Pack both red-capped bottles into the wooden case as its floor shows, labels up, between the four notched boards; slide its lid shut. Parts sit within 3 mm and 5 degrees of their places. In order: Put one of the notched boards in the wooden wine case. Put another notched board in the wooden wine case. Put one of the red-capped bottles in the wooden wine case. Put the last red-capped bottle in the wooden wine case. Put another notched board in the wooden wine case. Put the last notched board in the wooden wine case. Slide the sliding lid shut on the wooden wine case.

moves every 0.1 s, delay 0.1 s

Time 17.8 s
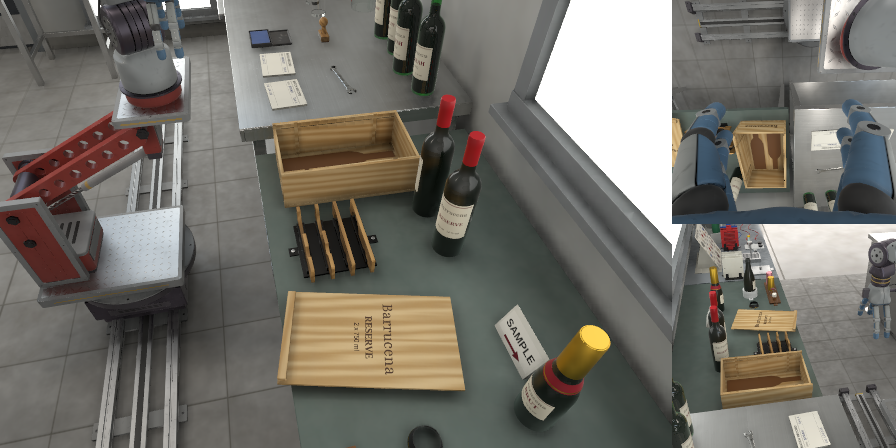C547 R409618501499600500481500598126t518426647i518574647m482574647r482426647e353531573

hold
B500497500
B500490500
B500479500
B500469500
B500459500
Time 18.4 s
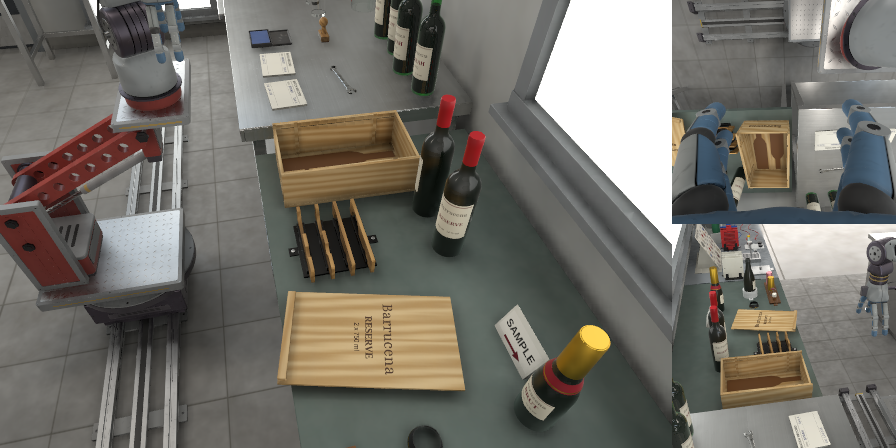C547 R410618495499600500481500598126t518426647i518574647m482574647r482426647e354531569

B501450500
B501443499
B500438499
B500434500
B501430500
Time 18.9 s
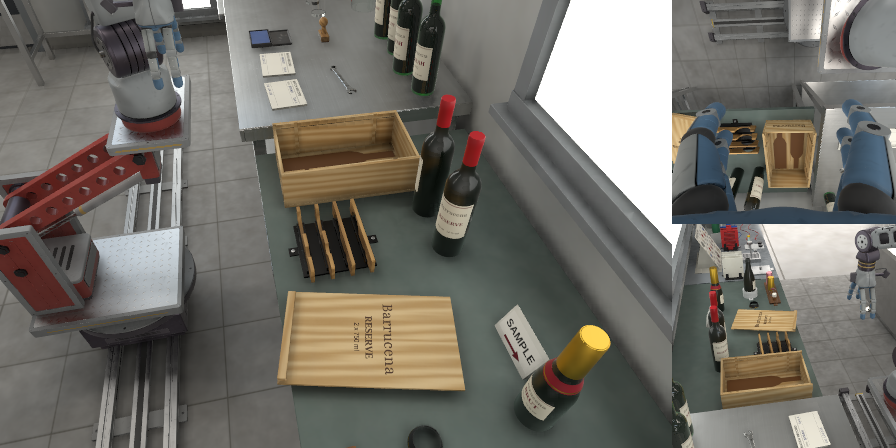C547 R416618467499600500481500598126t518426647i518574647m482574647r482426647e359531543

B501429500
B500430500
B500433500
B501436499
B501441499
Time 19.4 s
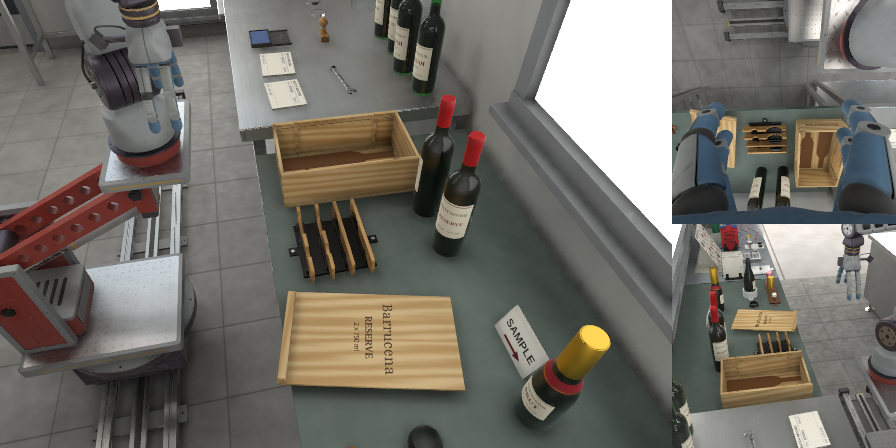C547 R423618431499600500481500598126t518426647i518574647m482574647r482426647e367531507

B500448500
B500457500
B500466500
B500475500
B500485500
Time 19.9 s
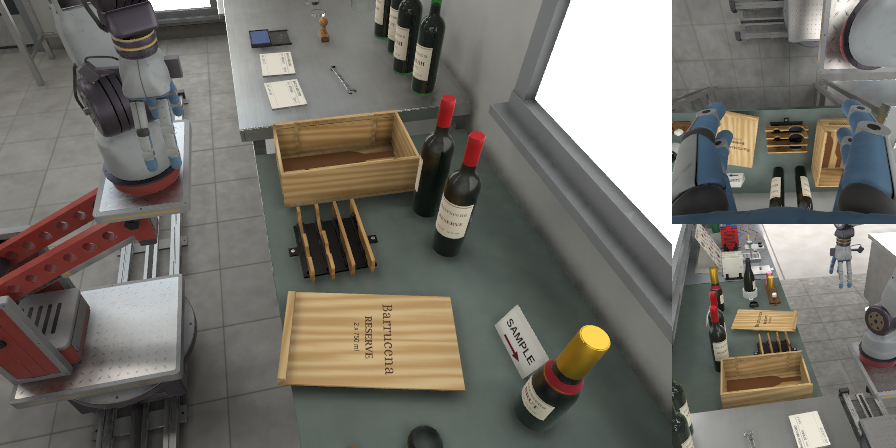C547 R427618408499600500481500598126t518426647i518574647m482574647r482426647e372531482

hold
hold
hold
hold
hold
R504504501500503500500t500503500i500498500m500498500r500502500
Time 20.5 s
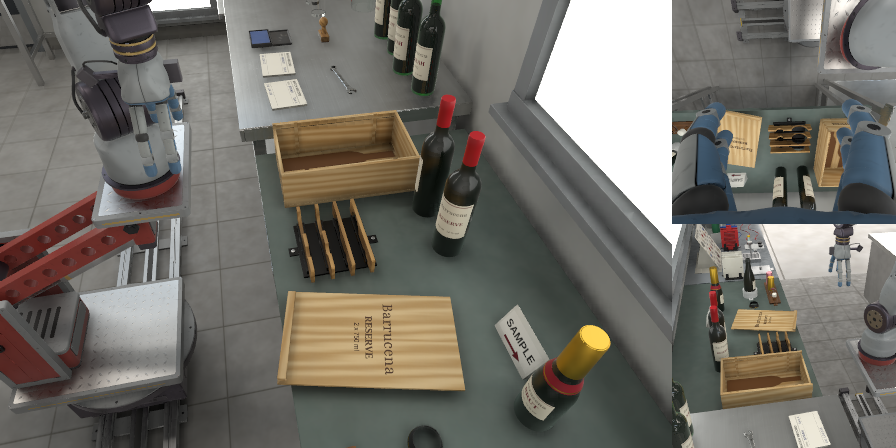C547 R428618406499600500481500598126t518426647i518574647m482574647r482426647e373531478

R508510502500507500500t500506500i500494500m500494500r500506500
R516520504500513500500t500509500i500491500m500491500r500509500
R523530506500519500500t500510500i500489500m500489500r500511500
R531540507500525500500t500509500i500489500m500489500r500511500
R536546509500530499500t500507500i500489500m500489500r500511500
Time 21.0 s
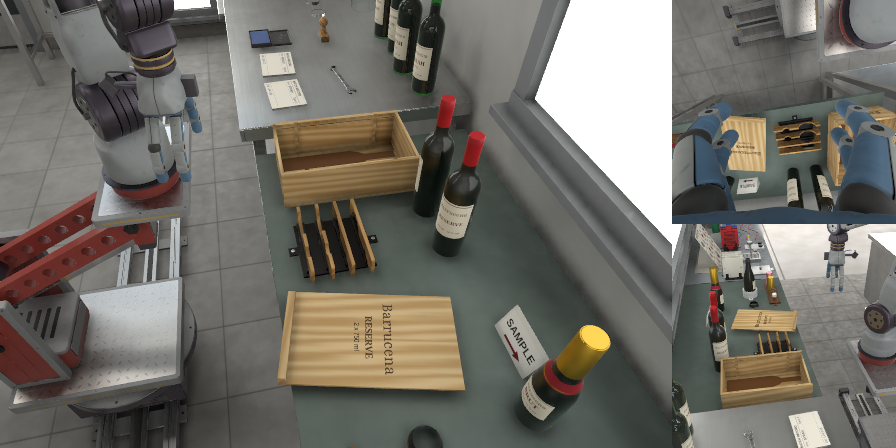C547 R434626407499600500499500600113t518435647i518564647m482564647r482436647e375530473

R540549510501532499500t500506500i500489500m500489500r500511500
R540550510501533499500t500505500i500489500m500489500r500511500
R541551509500534499500t500506500i500489500m500489500r500511500
R540551510500534499500t500507500i500489500m500489500r500511500
R541551510500533499500t500508500i500489500m500489500r500511500
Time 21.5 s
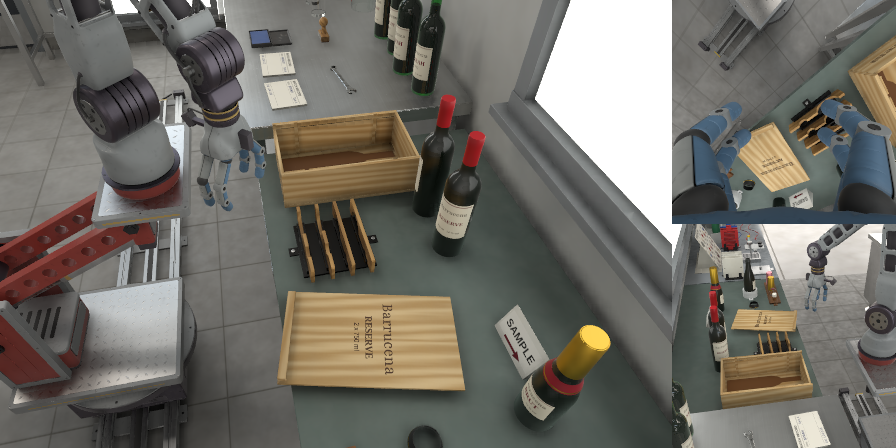C547 R454651412499600500553500585087t518446647i518548647m482548647r482452647e395529454

R541551509500533499500t500509500i500489500m500489500r500511500
R541551509501533499500t500509500i500488500m500488500r500512500
R539549509501532499500t500509500i500488500m500488500r500512500
R533545508500528499500t500509500i500488500m500488500r500512500
R526539505500521499500t500509500i500494500m500494500r500506500
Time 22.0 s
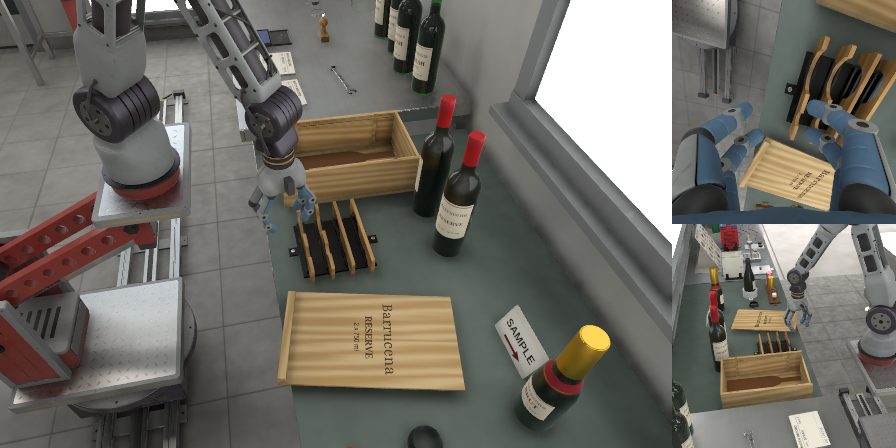C547 R475678417499600501591500541057t518459647i518532647m482532647r482468647e427538440

R516530503500513499500t500510500i500494500m500494500r500506500
R507521501500506499500t500511500
R502511500t500505499i500498499m500498499r500502499
Rt500510497i500485495m500485495r500515495
Rt500502500i500499500m500499500r500501500
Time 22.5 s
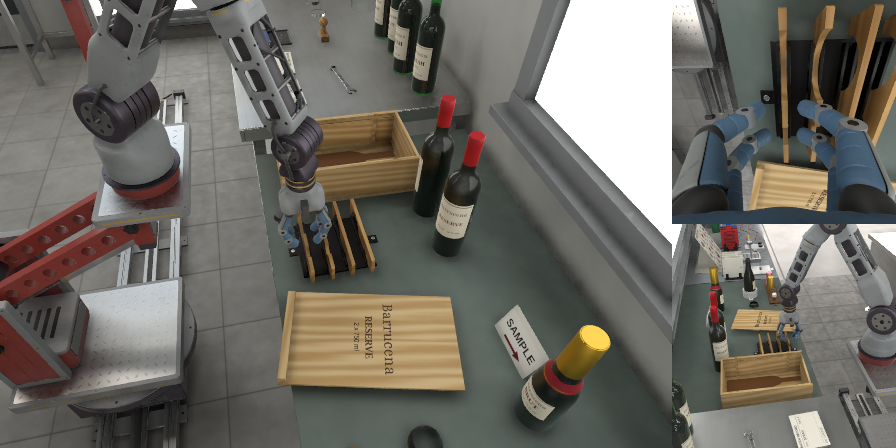C547 R483692418500600501598500520034t518473647i518523647m482523647r482477647e442546436

Rt500502500i500497500m500497500r500503500
R500500500t500510498i500487496m500487496r500513496
R500504500t500501501i500499501m500499501r500501501
R501509499500500501500t500503501i500498501m500498501r500502501
R501515499t500501502i500501503m500501503r500499503
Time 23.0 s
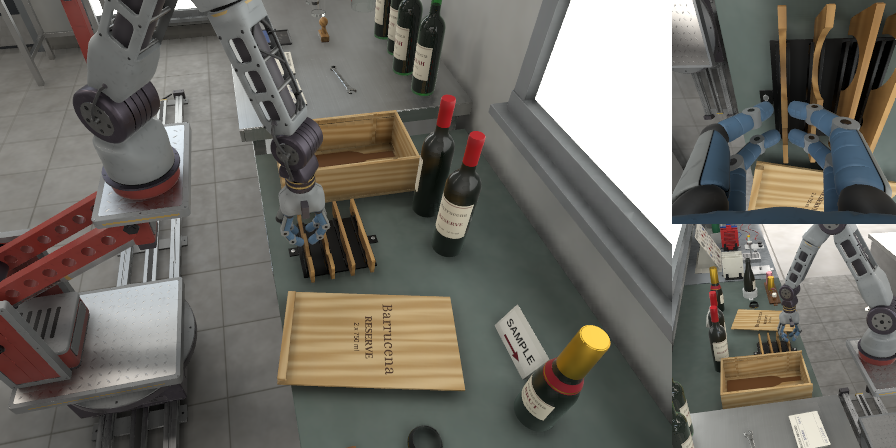C547 R483693418501600501598499520012t518482645i518511644m482511644r482489644e442547436

R501518499t500504500i500497501m500497501
R501516499t500505500i500496500m500496500r500504500
R500512500t500506500i500495500m500495500r500505500
R500506500i500495500m500495500r500505500
Rt500505500i500500501m500501500r500500499
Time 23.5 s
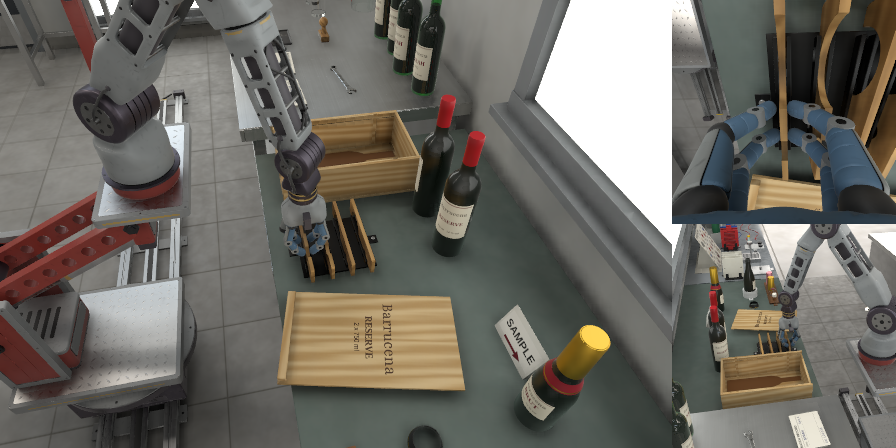C547 R484701418500600501598500520009t518485647i518511647m482511647r482489647e448552433

Rt500505500i500501500m500501500r500500499
Rt500503499i500495498m500495498r500506498
Rt500515492i500474486m500474487r500525488
Rt500526483i500458471m500458472r500540474
Rt500533477i500453461m500453462r500546463
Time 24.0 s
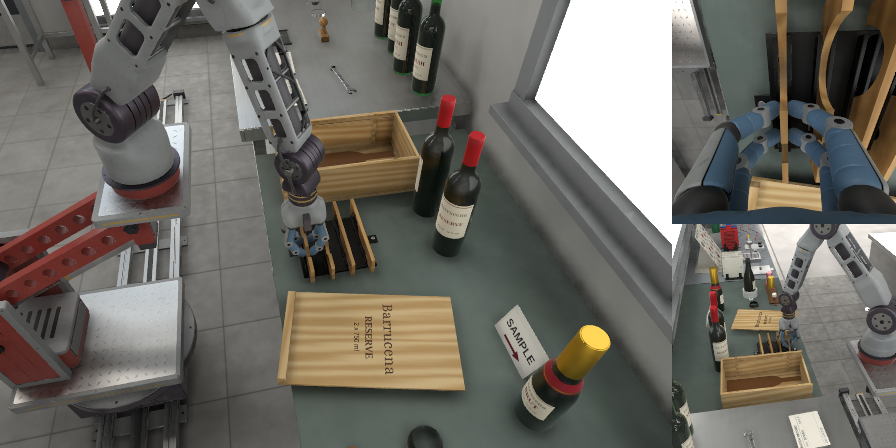C547 R483701418500600501598500520003t518490647i518510647m482510647r482490646e448552433

R500499500i500454462
R500492500
R500483501t500531479
R500470502
R500458505
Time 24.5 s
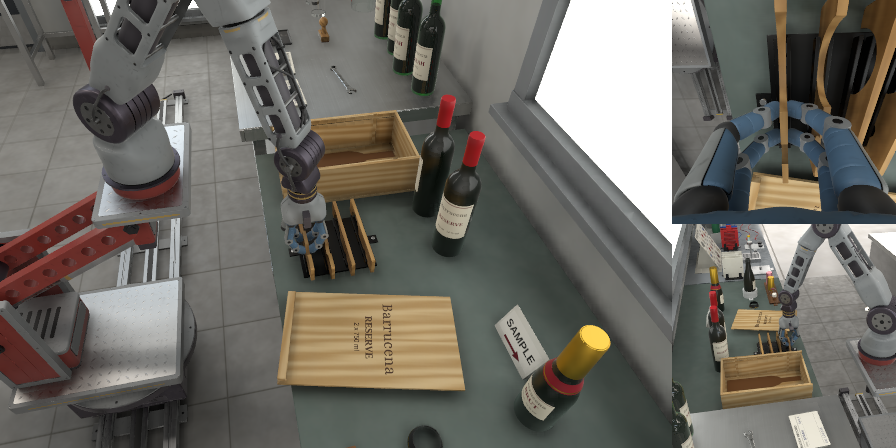C547 R483698418500600501598500520001t518492645i518508646m482508646r482491646e446550434

R499447512
R498443521
R497444531
R497450540
R497461550
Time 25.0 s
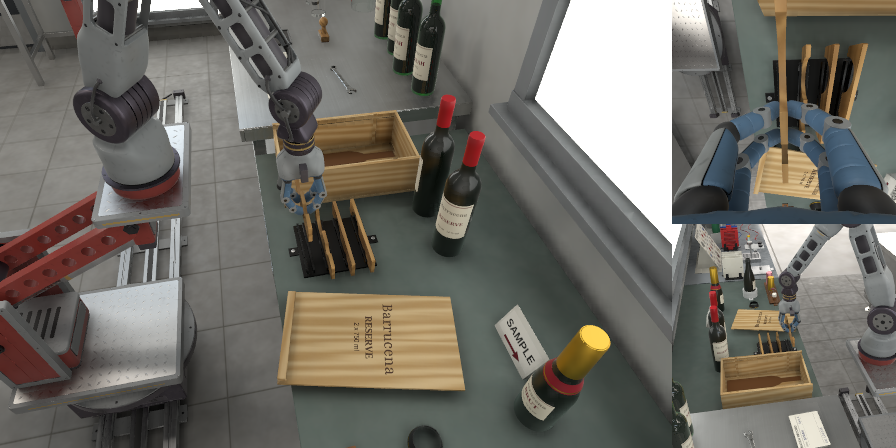C547 R483672427500600500598500520001t518492646i518508646m482508646r482491646e425536446

R496473558501501501500
R496486563
R495496565501501500500
R495503566
R495508565
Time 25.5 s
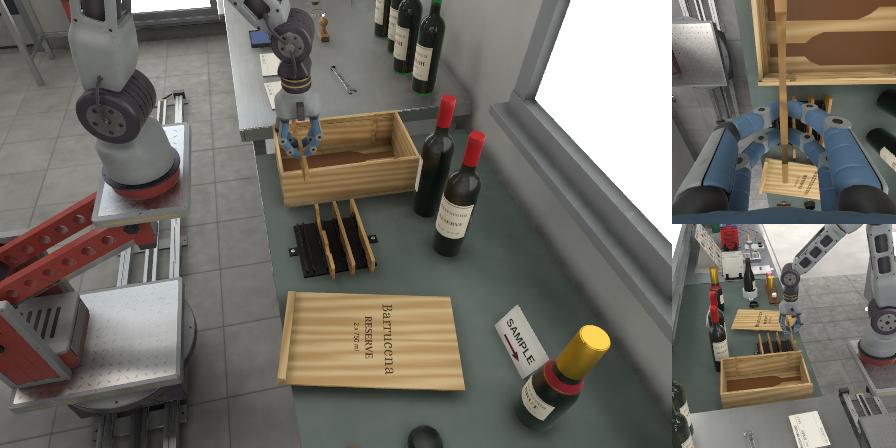C547 R481659456500600500598500519001t518492646i518508646m482508646r482491646e412531459

R496518558
R497526548501501500500
R498526530
R499521515
R500512505
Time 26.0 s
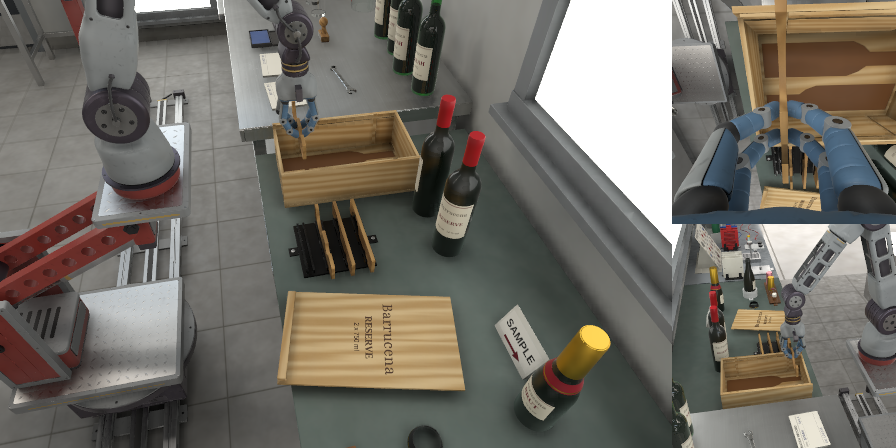C547 R479667483500600499598500518001t518492646i518508646m482508646r482491646e418534468

hold
hold
hold
R501504498r500546462
R502508497
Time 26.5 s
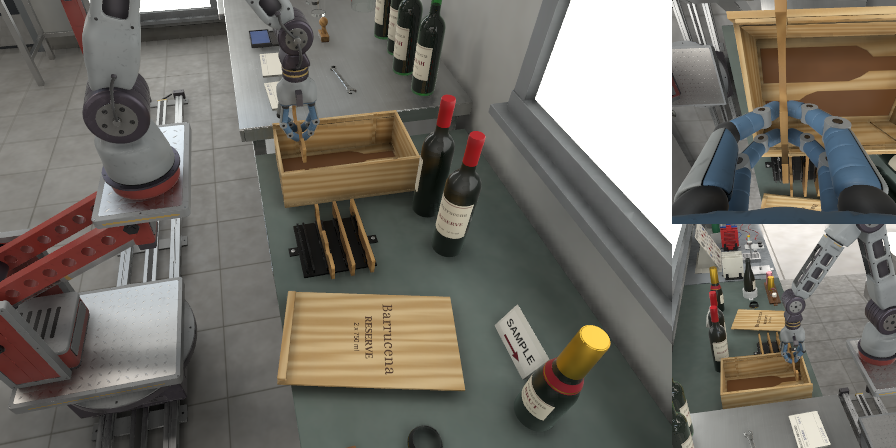C547 R479670484500600500598500518001t518492646i518508646m482508646r482491646e421534469

R503511497500500499500
R502512498
R501512499
R500510499
hold
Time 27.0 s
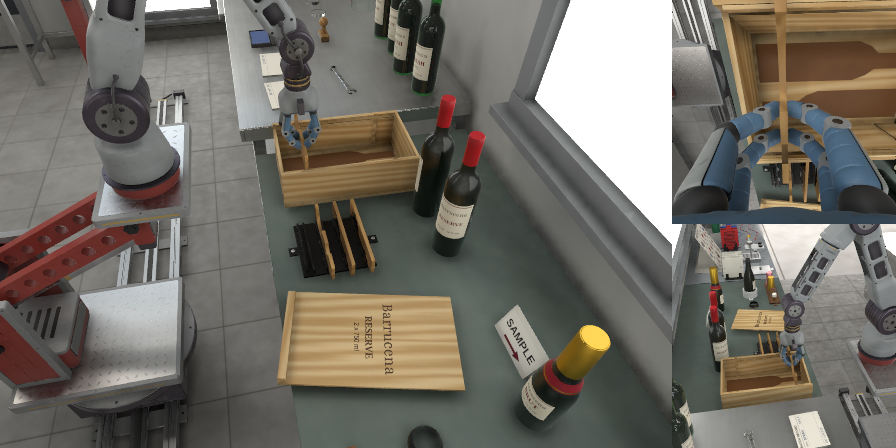C547 R480676483501600500598499518001t518492646i518508646m482508646r482492646e426536469

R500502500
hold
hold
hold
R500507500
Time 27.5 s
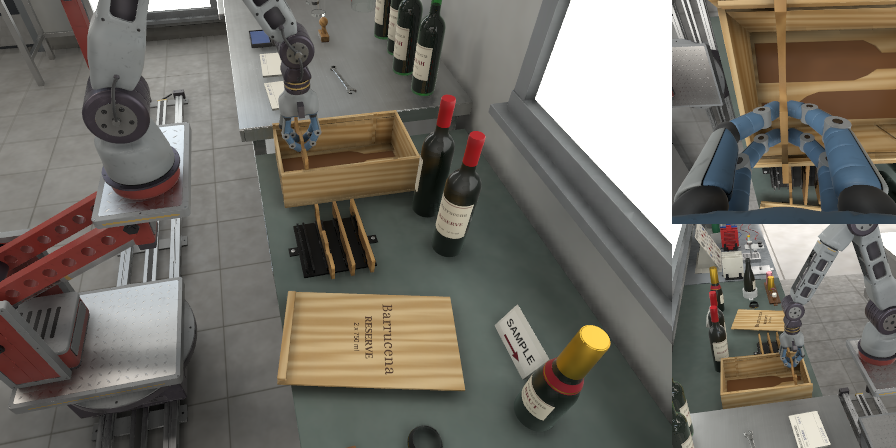C547 R480677483501600500598499518001t518492646i518508646m482508646r482492646e427537470

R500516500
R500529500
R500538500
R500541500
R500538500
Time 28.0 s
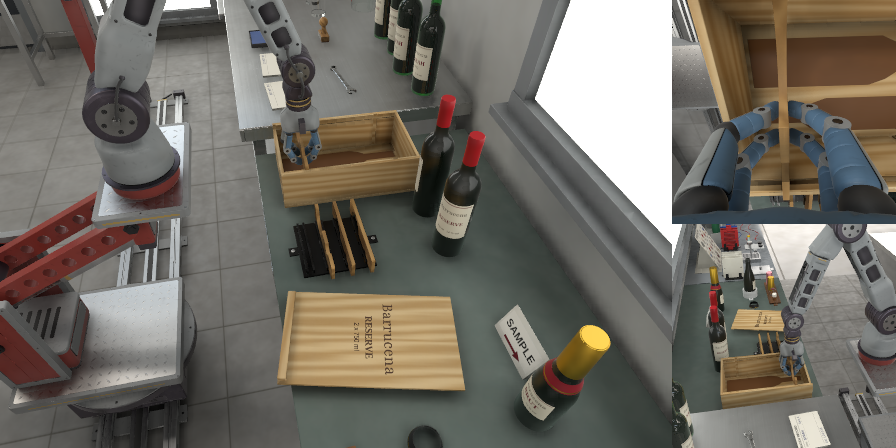C547 R480691483501600501598499518000t518495644i518503644m482504644r482497644e437542472

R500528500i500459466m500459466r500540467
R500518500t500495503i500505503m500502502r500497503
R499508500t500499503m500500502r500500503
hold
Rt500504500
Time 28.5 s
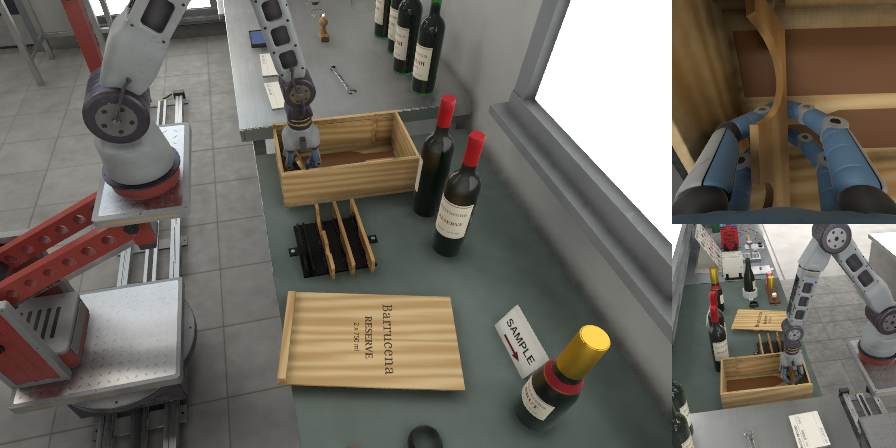C547 R480701483501600501598499518000t518492647i518506646m482507647r482494647e448549475

Rt500512494i500481491m500480490r500520490
Rt500518490i500471484m500471483r500528483
Rt500511493i500480489m500480488r500519488
Rt500498498i500498497m500497496r500502496
Rt500489501i500511501m500510500r500489500
Rt500489501i500513502m500512501r500488501
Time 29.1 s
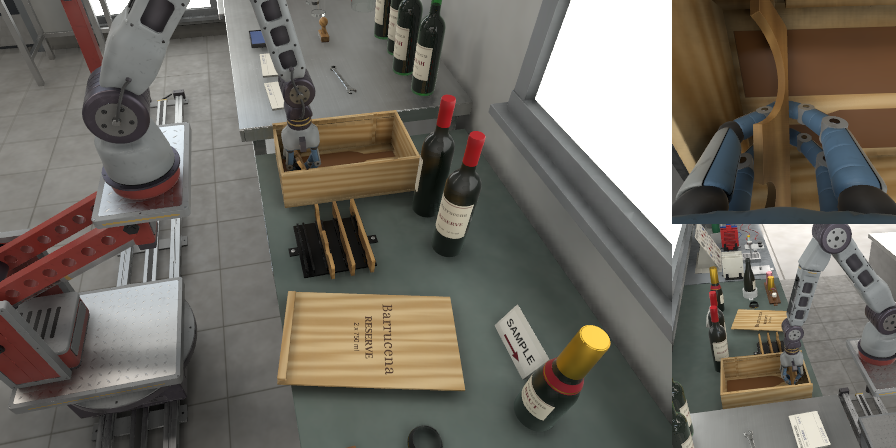C547 R480701483501600501598499518000t518494646i518505645m482506646r482495646e448549475

Ri500511502
hold
Rm500502500r500498500
hold
R499498501497500501500m500499500
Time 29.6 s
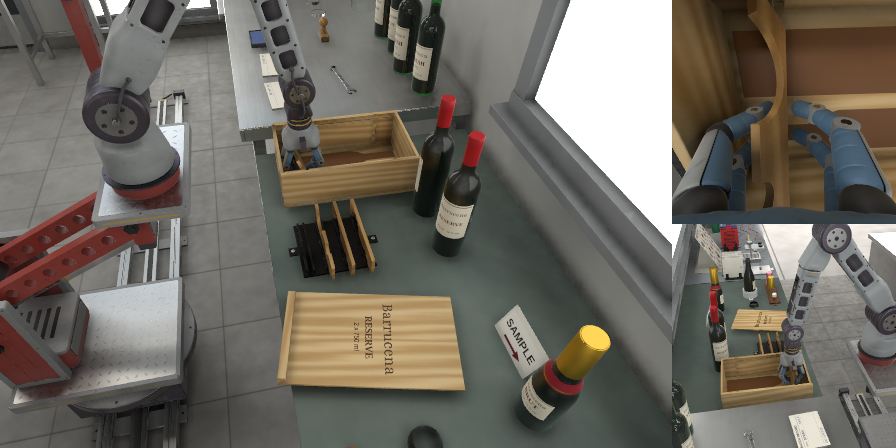C547 R480701483501600501598499518017t518483647i518517647m482517647r482483647e448549475

R499497501494500501500
R500495502490500500500t500501500
R500495502488500500500
R500494503487500500500
R499494502487501500500
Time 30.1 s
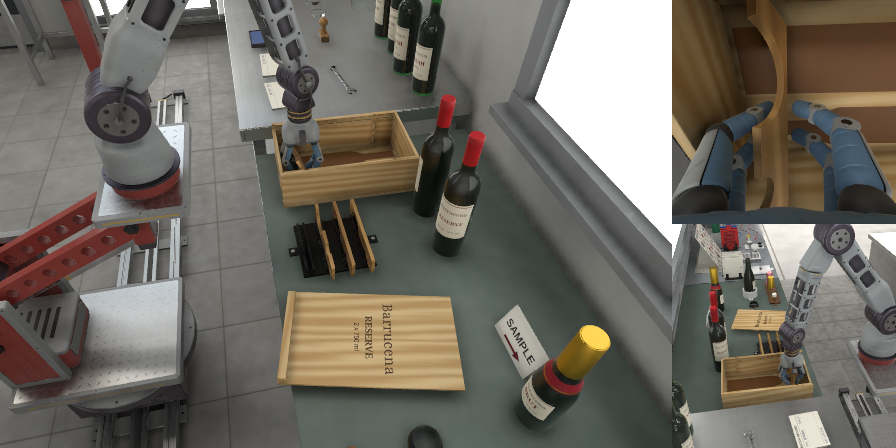C547 R480699483500599488598502518017t518484647i518517647m482516647r482483647e447549480

R499494502486501500500
R500494502486501500500
R499494502487500500500
R498492501490500500500
R496490501493500500500
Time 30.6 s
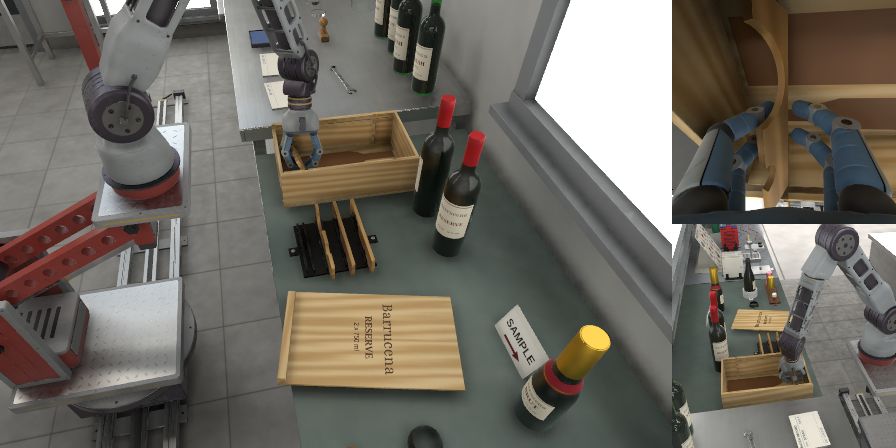C547 R480696484500593464599506516017t518484647i518517647m482516647r482483647e445551489

R494489500
R494490500
R496492500499500500500
R498495500
R499498500
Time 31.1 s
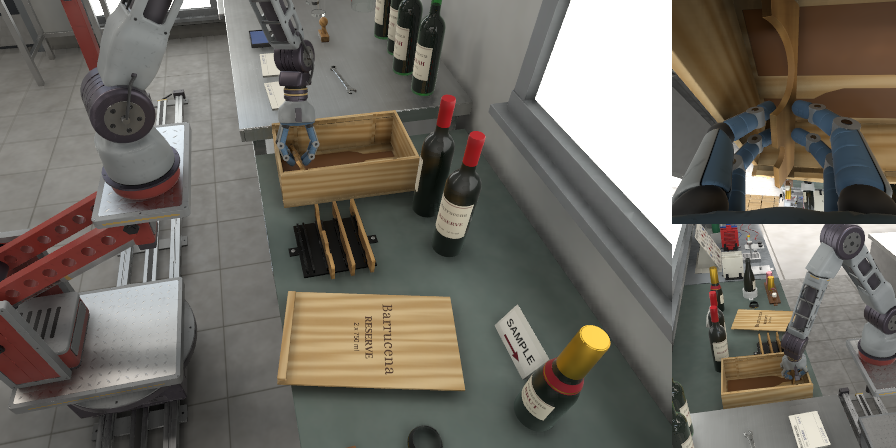C547 R477691484500591458599507516017t518484647i518517647m482516647r482483647e441548490

hold
hold
Rt500504500i500496500m500496500r500504500
Rt500505500i500494500m500494500r500505500
Rt500505500r500505500
Rt500505500i500494500m500499500r500505500
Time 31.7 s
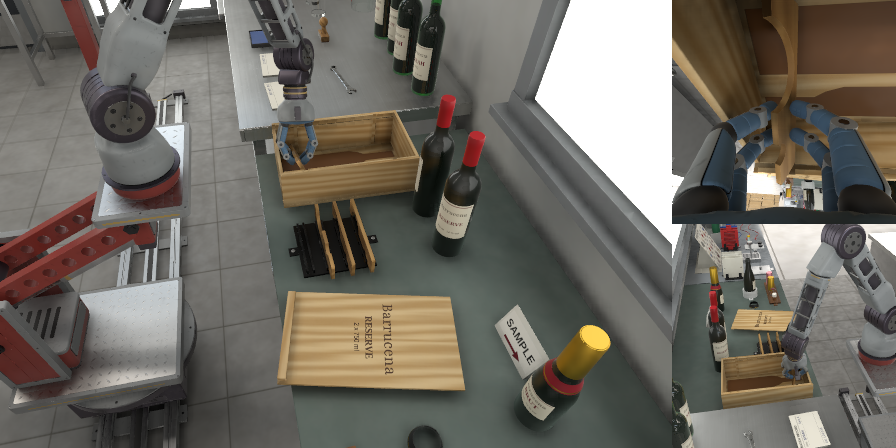C547 R477690484500591458599507515010t518487647i518514647m482513647r482486647e441548490

Rt500500499i500499499m500500499r500505500
Rt500500499r500506500
Rt500502499i500497499m500497499r500501499
Rt500506498i500492497m500492497r500505497
Rt500509497i500487495m500487495r500510495
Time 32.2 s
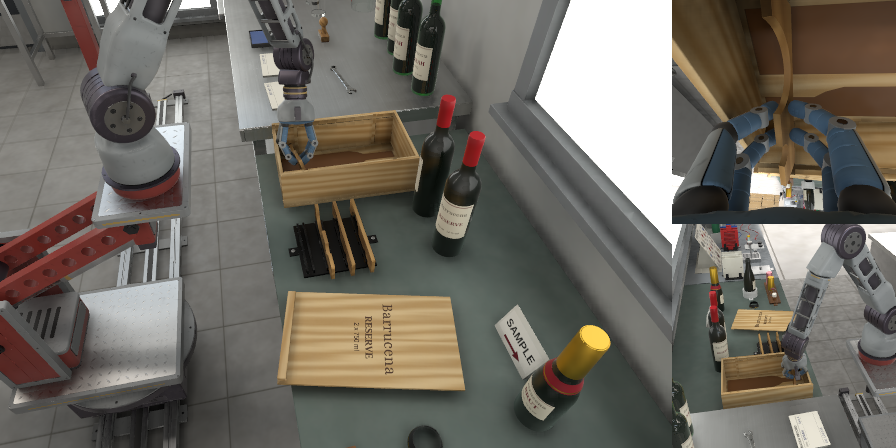C547 R477690484500591458599507515008t518489646i518512647m482514647r482490647e441548490

Rt500510496i500484494m500484494r500514494
Rt500510496i500486494r500512495
hold
R500499501499501500500r500510495
R499497502497501499500
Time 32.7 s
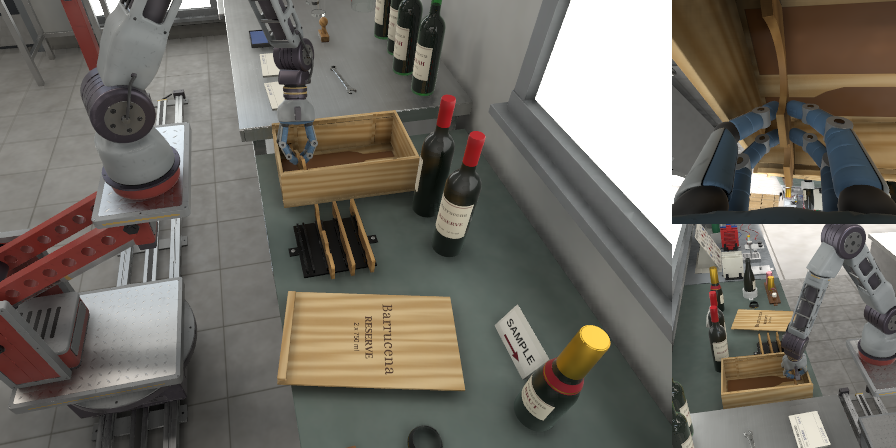C547 R477690484500591458599507516003t518490646i518510646m482512647r482493646e441548490

R499495503494500499500
R499493503492500499500
R500491503492500499500
R500490502493500498500
R501488500495500499500
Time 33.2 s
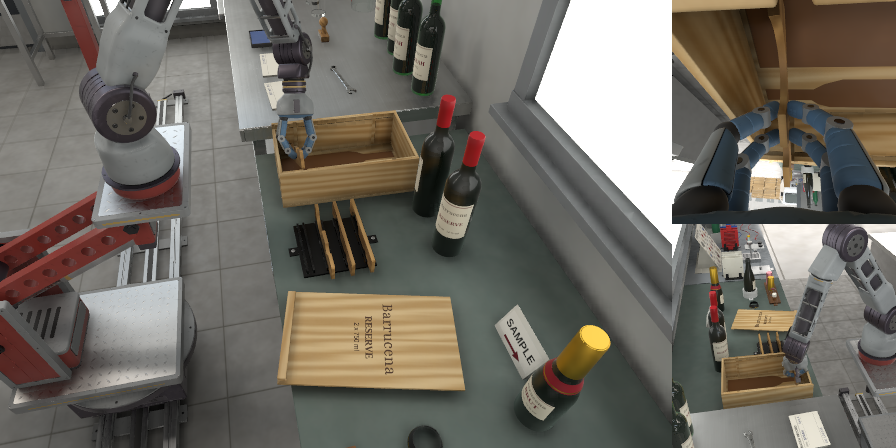C547 R477687485502585448599507515003t518491646i518510647m482511647r482492646e440549494

R503485497499500500500
R504484496
R503487496502500500500
R502491497
hold
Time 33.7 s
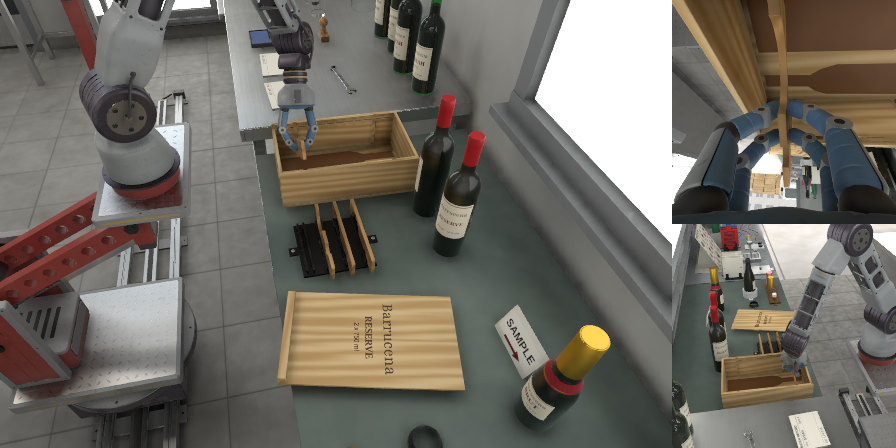C547 R478680483502585447599506514003t518491646i518510647m482511647r482492646e436546491

hold
hold
R501496499504500500500t500517491i500474486m500475486r500522489
R502490499509500500500t500528483i500460472m500461473r500536476
R502484497514499499500t500533477i500454463m500455464r500543467
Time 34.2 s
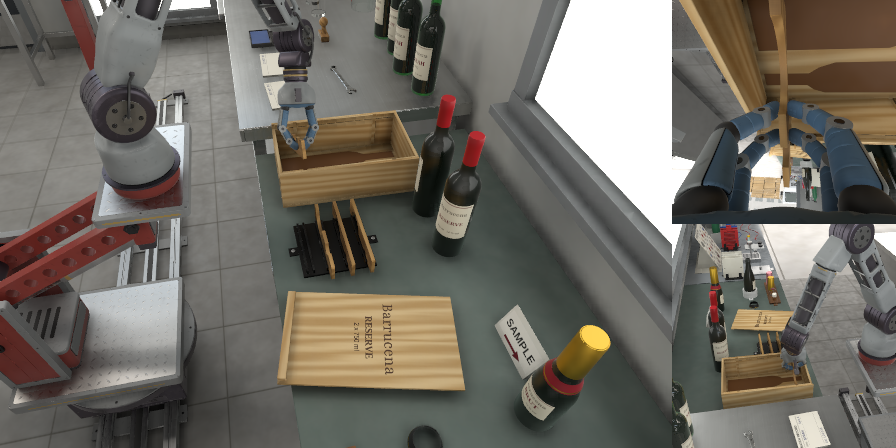C547 R479678483502587450599506515002t518491646i518510646m482510646r482492646e435544489

R502482497517499499500
R502481497519499499500i500454463
R503483498519499500500i500454462
R502490500519499501500
R501498502518500502500
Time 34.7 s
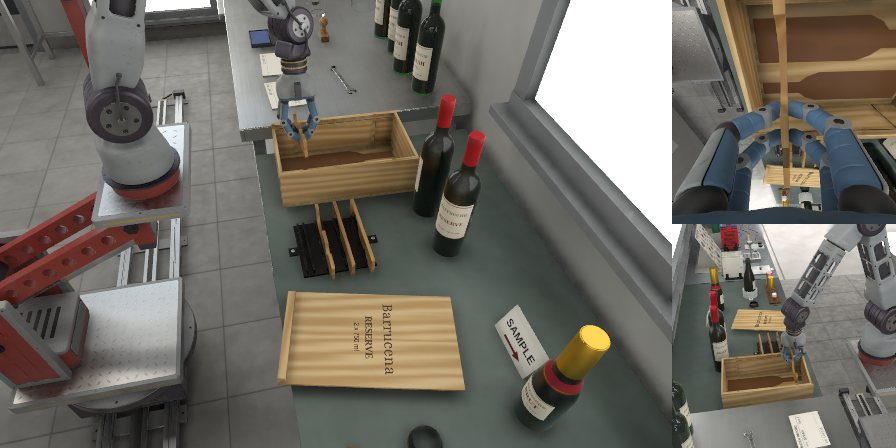C547 R480670483503599483598500517001t518493645i518509646m482510646r482493645e421535472

R500502503515500502500
R500502503512500502500
R500502502507500501500
hold
hold
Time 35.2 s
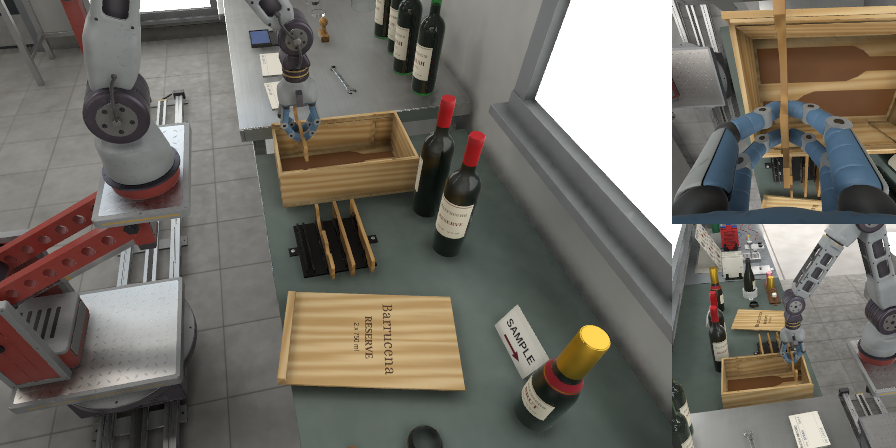C547 R480671484501600501599499517001t518493645i518509646m482510646r482493645e421534469

Rm500455464r500541469
hold
hold
hold
R499500500
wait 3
R500505500500500502500
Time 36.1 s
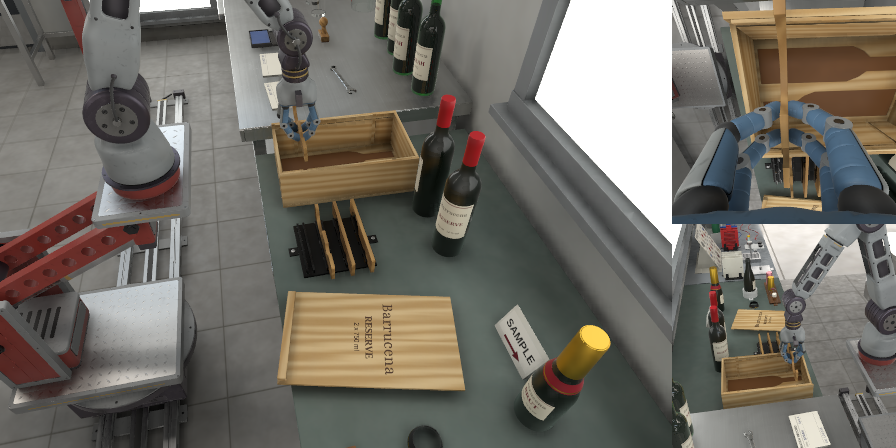C547 R479671484501600501599499517001t518493645i518509646m482510646r482493645e421534469

R500509499500500503500
R500513498500501503500
R499513498500501503500
R500513499
R500510500
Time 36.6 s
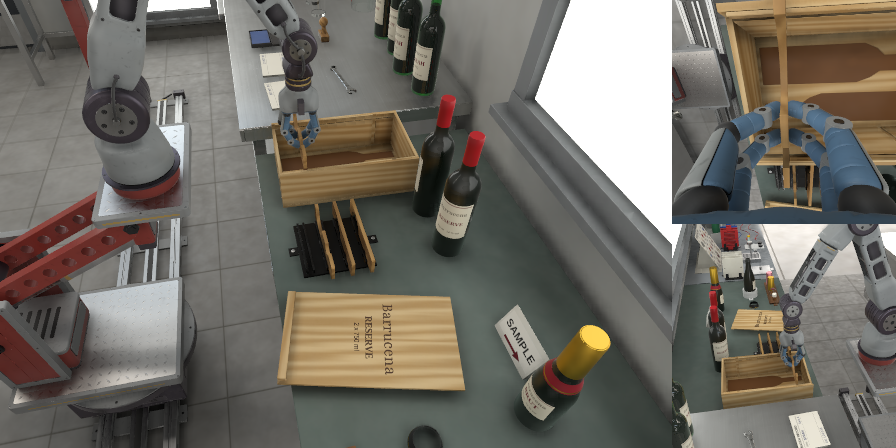C547 R479676484496600501599504516001t518493645i518509646m482510646r482493645e427537470

R500506500
hold
Rt500531479i500454461r500541470
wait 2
R500503500
R499505500
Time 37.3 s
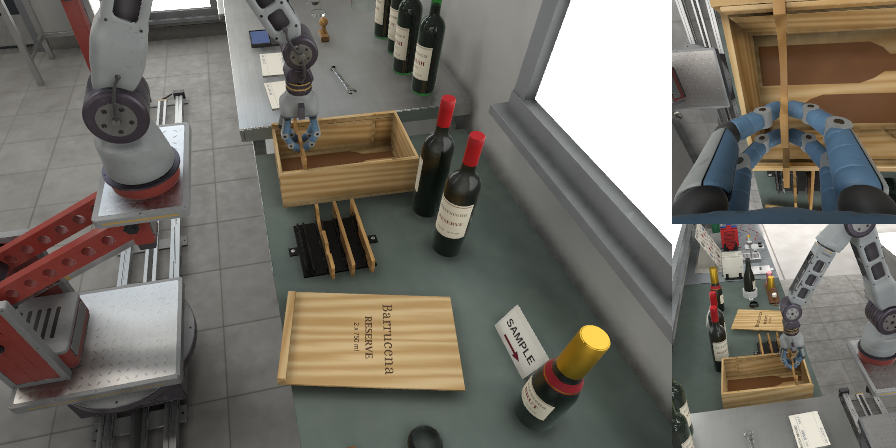C547 R479678484496600501599504516001t519493645i518509646m482510646r482493645e429538470

R499506500
R500506500
hold
hold
hold
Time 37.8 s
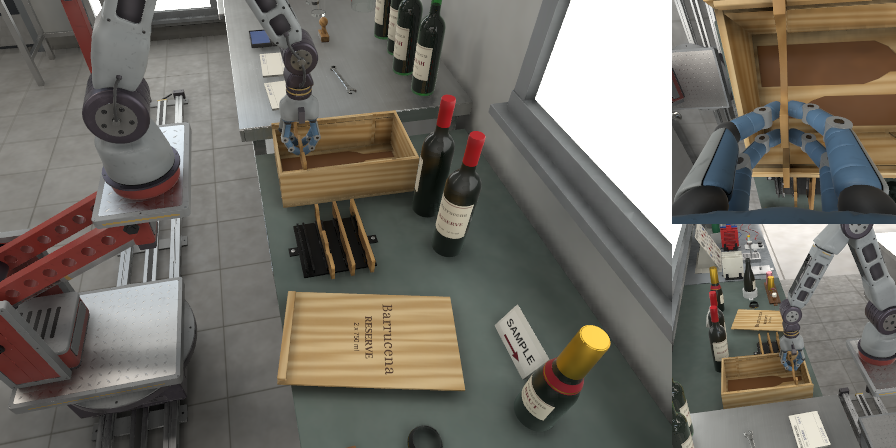C547 R479681484496600501599504516001t519493645i518509646m482510646r482493645e432539471

hold
R500508500
R500517500
R500527500
R499532500i500454460r500540471
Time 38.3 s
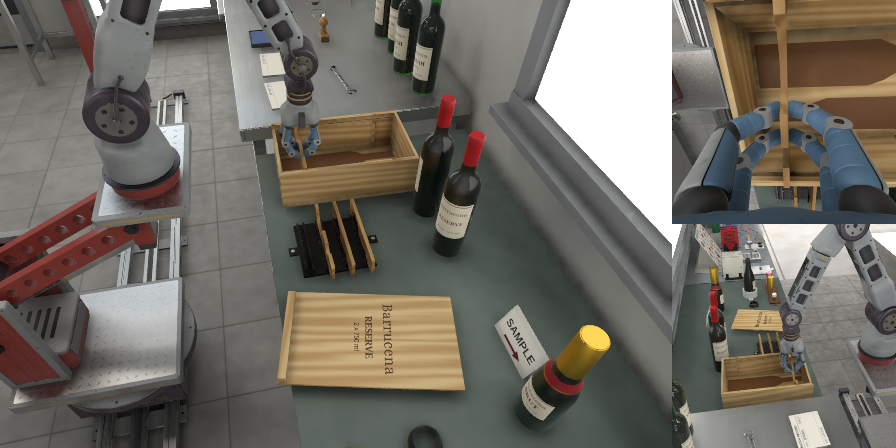C547 R479686484496600501599504516001t519493645i518509646m482510646r482493645e434540472

R500534500
R500531500
R500524500
R500516500
R500508500
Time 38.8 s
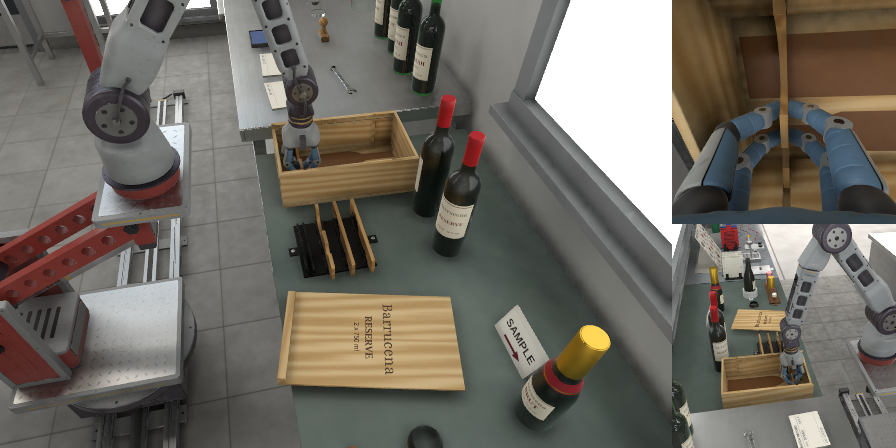C547 R479701484495600501599504516001t519493645i518509646m482510646r482493645e448549475

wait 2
R500501500t500525485i500462473m500464475r500532480
R500500500t500509496i500485493m500486494r500512495
Rt500499500i500500501m500500501r500501500
R500498500i500501500m500501500r500499500
R500492500
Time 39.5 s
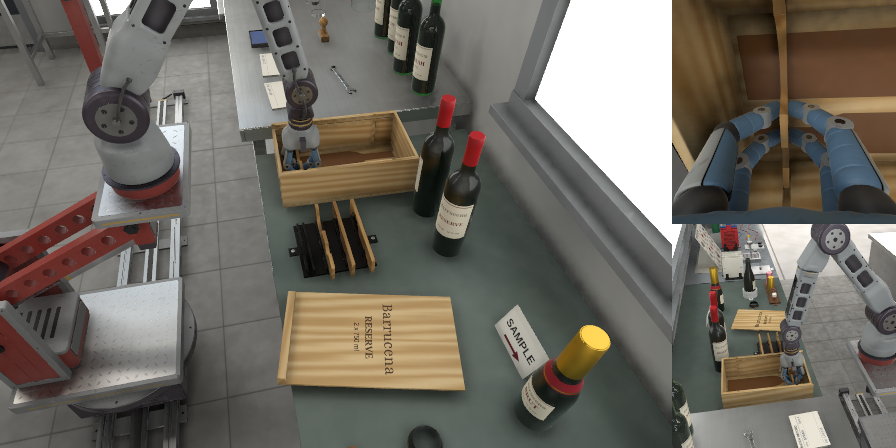C547 R479702484496600501599504516004t519491646i518511647m482511647r482491646e450550475

R500483500t500500499i500500499m500500499r500500499
R500468500t500498499i500501499m500501499r500498499
R500455500500501500500t500492500i500506499m500506499r500492500
R501448497500504500500t500486501i500512500m500511500r500486501
R502451493499510500500t500490501i500510500m500509500r500488501
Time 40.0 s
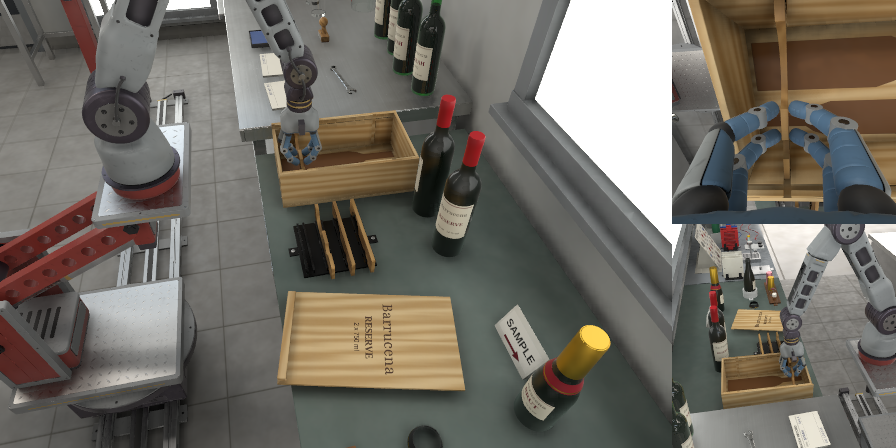C547 R479686484496600501599504515013t519486645i518515646m482515646r482487646e439543473

R504466484499521500500t500495501r500493501
R506483477499532500500i500502500m500502500
R508494473499538501500
R507496473498539501500
R508497472498538500500
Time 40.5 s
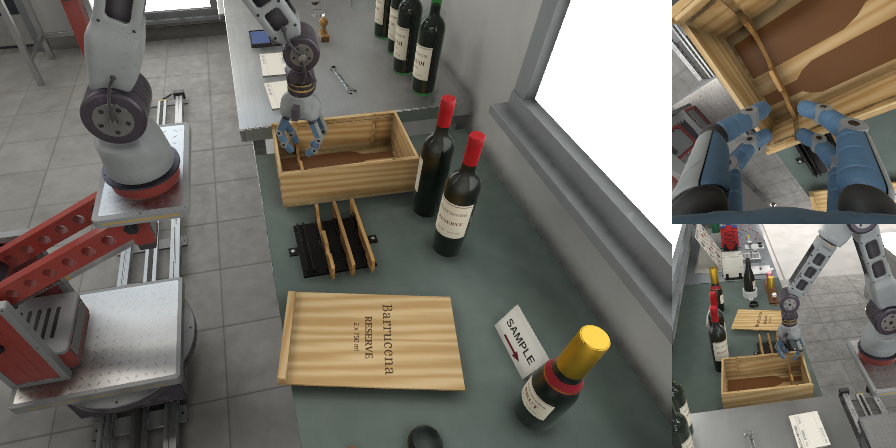C547 R481674473496600501594504467029t519478646i518523646m482522646r482477647e426536466

R507498473498538499500
R507499473499538500500
R507500473499538500500
R508502472499539500500
R507503473498539500500
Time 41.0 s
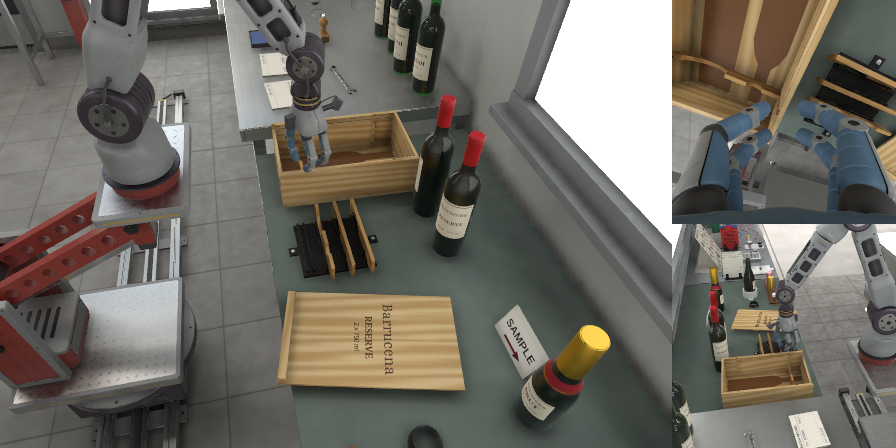C547 R485673459497600501551502414029t519478646i518523646m482522646r482477647e427536460

R507504472499538500500
R507505473499538499500
R508507472499538499500
R508508473499538500500
R507509472499539500500
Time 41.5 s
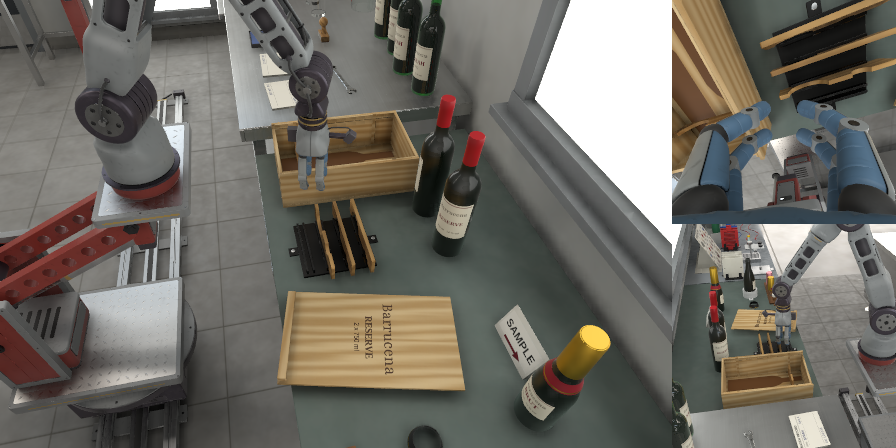C547 R489676444499600501484501401029t519478646i518523646m482522646r482477647e431538454

R507510473499539500500
R507512472499538499500
R507513472499538499500
R507514472499538499500
R508515473499538499500
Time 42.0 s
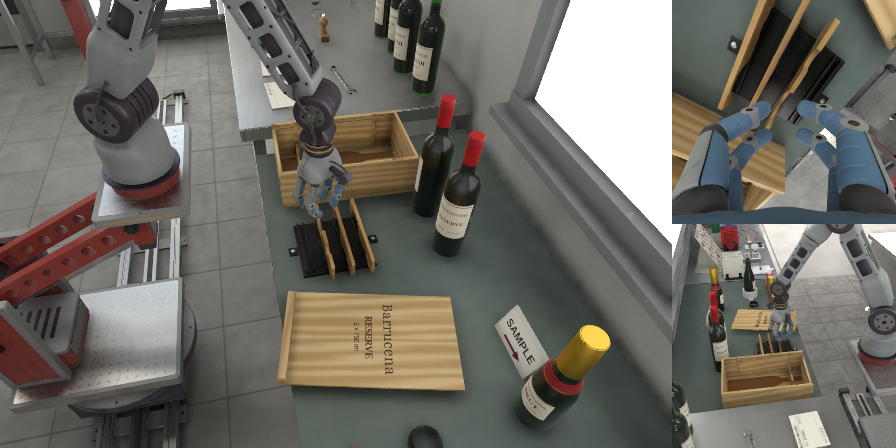C547 R493682430500600500424500435029t519478646i518523646m482522646r482477647e438542446

R507517476500534499500
R505519480500528499500
R503519487500518500500
R501517494500509500500
R501511499
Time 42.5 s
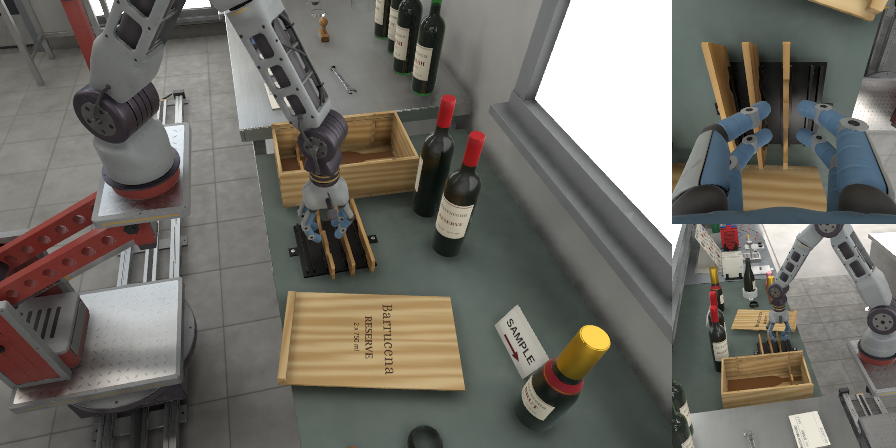C547 R495691420501600500402501479029t519478646i518523646m482522646r482477647e446548438

R500504500
R500500500
hold
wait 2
R499504501t500503500i500497501m500498501r500504500
R498508501t500505500i500496501m500496501r500505500
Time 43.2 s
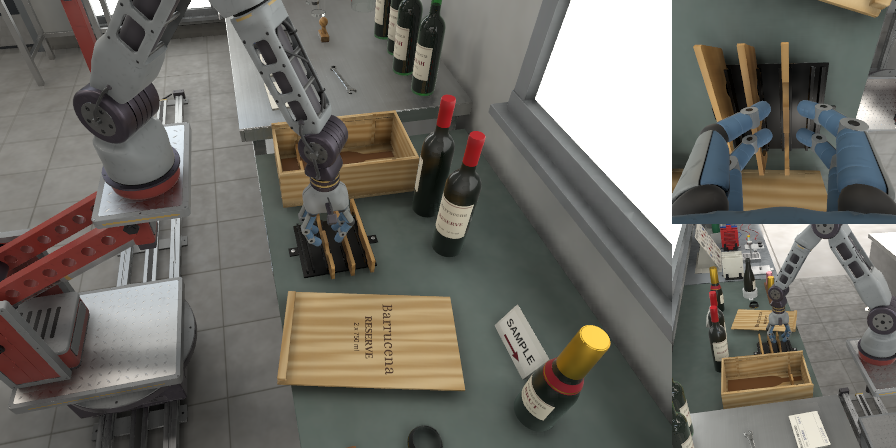C547 R495693420501600500402501480029t519478646i518523646m482522646r482477647e447550437

R498515501i500495500r500505500
R499518500t500505500i500494500m500495500r500505500
R499517500t500505500i500494500m500494500r500505500
R499511500t500505500i500495500m500494500r500505500
R500506500t500505500i500494500m500494500r500506500
